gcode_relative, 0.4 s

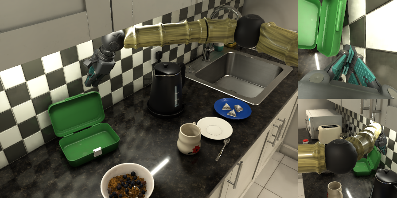R 908 -719 204, 45 -20 -87, 36 -85 38, 0. Camera 724 210 751, -4 -82 -56, -100 5 0

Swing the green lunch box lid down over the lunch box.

G91 G1 X-1.4 Y1.5 Z-28.8
